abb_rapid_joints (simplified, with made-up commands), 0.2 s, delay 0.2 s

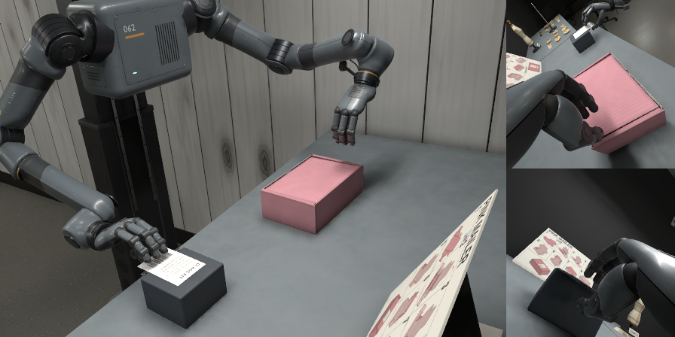R joints -30 36 -13 108 47 30 -19, 474 -357 74, 87 4 -49, 49 2 87, 35, tips 17 22 123, 26 73 125, 6 74 124, -15 74 121. L joints 38 40 -20 83 85 -92 -57, 589 205 158, -8 -2 -100, -5 100 -1, 23, tips 16 -27 124, 25 -67 125, 6 -67 125, -14 -67 121. Torso joints 693. Base. Camera 1158 -808 627, -60 68 -43, 77 63 -8
T_ROB_R: MoveAbsJ [-30.5,36.1,-12.9,108.0,47.1,30.1,-18.6], v10, fine, tool0;
T_ROB_R: g_MoveTo 34.6;
T_ROB_R: Set_thumb [17.1,22.1,123.2];
T_ROB_R: Set_index [25.9,72.6,124.7];
T_ROB_R: Set_middle [5.6,73.8,124.5];
T_ROB_R: Set_ring [-15.0,73.9,121.2];
T_ROB_L: MoveAbsJ [38.2,39.8,-19.9,82.8,85.2,-92.1,-57.2], v10, fine, tool0;
T_ROB_L: g_MoveTo 23.5;
T_ROB_L: Set_thumb [16.5,-26.6,123.6];
T_ROB_L: Set_index [25.3,-66.6,124.8];
T_ROB_L: Set_middle [5.6,-66.5,124.7];
T_ROB_L: Set_ring [-14.4,-67.0,121.1];
Set_torso [693.2];
Set_base [0.0,0.0,0.0];

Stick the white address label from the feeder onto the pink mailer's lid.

T_ROB_R: MoveAbsJ [-29.9,35.9,-12.8,107.7,47.2,29.6,-18.8], v20, fine, tool0;
T_ROB_R: g_MoveTo 29.4;
T_ROB_R: Set_thumb [17.1,23.2,123.9];
T_ROB_R: Set_index [25.7,70.9,125.1];
T_ROB_R: Set_middle [5.6,70.9,124.9];
T_ROB_R: Set_ring [-14.8,68.6,121.2];
T_ROB_L: MoveAbsJ [38.2,39.8,-19.9,82.7,85.2,-92.1,-57.2], v10, fine, tool0;
T_ROB_L: g_MoveTo 23.9;
T_ROB_L: Set_thumb [16.7,-25.7,124.2];
T_ROB_L: Set_index [25.2,-67.1,125.0];
T_ROB_L: Set_middle [5.6,-66.7,124.8];
T_ROB_L: Set_ring [-14.8,-66.8,121.2];
